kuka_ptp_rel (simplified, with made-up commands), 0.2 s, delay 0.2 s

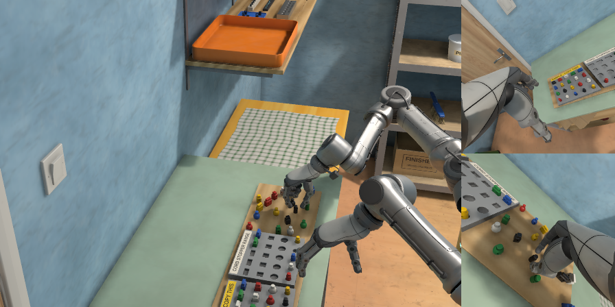R joints 66 90 -70 136 54 -65 78, 567 -328 41, 0 0 -100, 100 -6 0, 11, tips 15 31 134, 16 70 135, 7 47 80, -11 43 71. L joints 105 82 -67 106 -89 85 -131, 549 246 279, 0 0 -100, -100 0 0, 104, tips 9 10 133, 25 -112 135, 6 -113 135, -11 -113 131. Torso joints 502. Base. Camera 751 1284 1164, 2 -86 -50, -100 -2 1

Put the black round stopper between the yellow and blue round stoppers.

R: GRIP(4.1)
R: SET_thumb({thumb_x 0.7, thumb_y 1.4, thumb_z 0.0})
R: SET_index({index_x 0.6, index_y -3.1, index_z 0.1})
L: PTP_REL {A1 0.00, A2 -0.05, A3 -0.01, A4 -0.04, A5 -0.01, A6 0.01, A7 0.00}
